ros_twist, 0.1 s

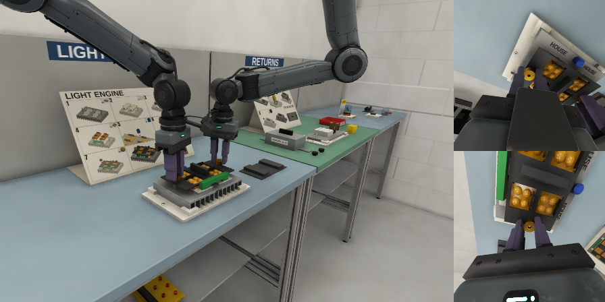R 210 -88 89, 2 1 -100, 90 43 2, 23. L 213 82 88, -1 -1 -100, 34 -94 0, 23. Base. Camera -316 488 381, 62 -72 -32, -74 -67 5

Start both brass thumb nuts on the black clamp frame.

right_twist: {linear: {x: 0.000, y: 0.000, z: 0.000}, angular: {x: 0.00, y: 0.00, z: 0.00}}
right_gripper: {position: 0.038}
left_twist: {linear: {x: 0.001, y: 0.001, z: 0.003}, angular: {x: -0.02, y: -0.01, z: -0.05}}
left_gripper: {position: 0.038}
cmd_vel: {linear: {x: 0.000, y: 0.000}, angular: {z: 0.00}}
